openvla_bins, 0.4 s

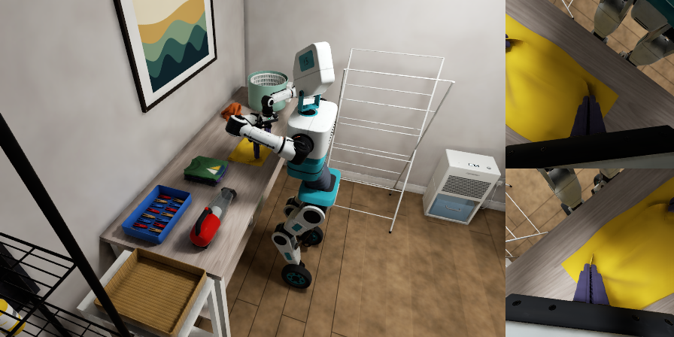R 98 -202 1985, 3 80 59, -91 26 -31, 2. L 25 -76 1827, 5 77 64, 41 57 -72, 2. Base. Camera 1111, 0 -78 -62

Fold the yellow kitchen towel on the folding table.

137 133 129 128 128 128 1 136 133 127 128 128 128 1 128 128 128
